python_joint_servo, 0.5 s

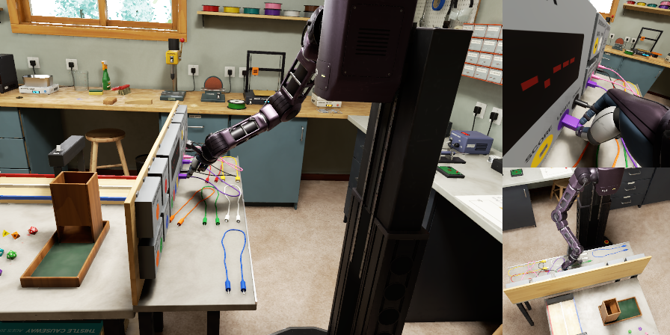R joints 10 37 -38 79 -13 -69 144, 455 -358 85, 49 -2 -87, -1 -100 2, 0, tips 12 29 104, 14 47 106, 5 36 61, -8 34 53, -18 33 48. Torso joints 872. Base. Camera 361 859 611, -10 -92 -38, -100 8 6
arm.servo_j([0.176, 0.643, -0.669, 1.374, -0.221, -1.201, 2.508])
arm.gripper.move(0.000)
arm.move_thumb(0.012, 0.029, 0.104)
arm.move_index(0.014, 0.047, 0.106)
arm.move_middle(0.005, 0.036, 0.061)
arm.move_ring(-0.008, 0.034, 0.053)
arm.move_little(-0.018, 0.033, 0.048)
torso.move(0.872)
base.move(0.000, 0.000, 0.000)

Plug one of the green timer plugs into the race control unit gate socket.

arm.servo_j([0.062, 0.796, -0.706, 1.630, -0.219, -1.181, 2.493])
arm.gripper.move(0.012)
arm.move_thumb(0.013, 0.022, 0.105)
arm.move_index(0.013, 0.056, 0.106)
arm.move_middle(0.005, 0.037, 0.062)
arm.move_ring(-0.008, 0.034, 0.055)
arm.move_little(-0.018, 0.033, 0.050)
